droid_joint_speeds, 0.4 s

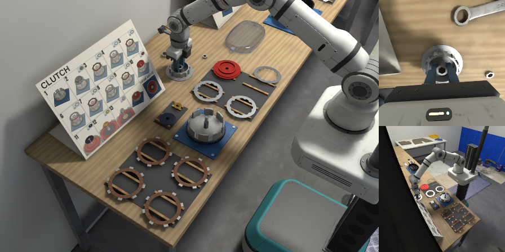R joints -2 58 74 0 46 1, 736 30 20, 0 1 -100, 2 -100 -1, 25. Torso joints 591. Base. Camera 42 1013 1118, 34 -53 -77, -83 -56 2

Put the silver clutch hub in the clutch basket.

[0.00, -0.07, 0.03, 0.00, 0.04, 0.00, 1.00, 0.000, 0.000, 0.000, 0.000]
